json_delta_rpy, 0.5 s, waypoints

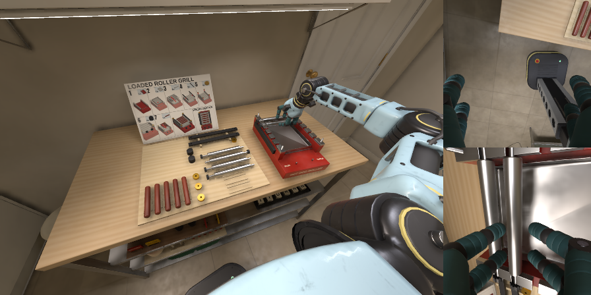R 514 -594 130, 41 -10 -91, -87 24 -42, 24, tips 19 -20 130, 19 20 131, -19 20 131, -19 -20 131. L 349 338 388, 0 0 -100, 0 -100 0, 112, tips 19 66 131, 19 -66 131, -19 -66 131, -19 66 131. Base. Head -28 46. Camera 124 -40 558, 61 -33 -72, -48 -88 0

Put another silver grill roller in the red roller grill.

{"right": {"position": {"x": -47.6, "y": 183.2, "z": 6.4}, "rotation": {"roll": 2.7, "pitch": 10.9, "yaw": 2.8}, "grip": 0.25, "thumb": {"thumb_x": 0.0, "thumb_y": -2.2, "thumb_z": 1.0}, "index": {"index_x": 0.0, "index_y": 1.7, "index_z": 0.0}, "middle": {"middle_x": 0.0, "middle_y": 1.0, "middle_z": 0.0}, "ring": {"ring_x": 0.0, "ring_y": -1.0, "ring_z": -0.1}}, "left": {"position": {"x": 0.1, "y": 0.7, "z": -0.2}, "rotation": {"roll": -0.1, "pitch": 0.0, "yaw": 0.0}}}
